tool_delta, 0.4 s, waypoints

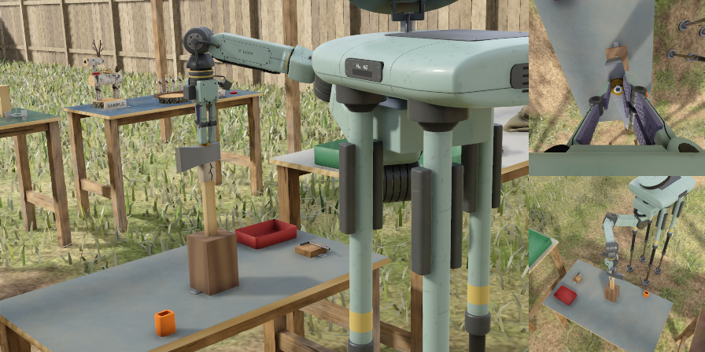R -172 361 1953, -1 100 0, 54 1 -84, 20. Base. Camera 784, -1 24 97, 100 4 0

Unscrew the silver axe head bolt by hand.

R500500500500500545480 B500500500
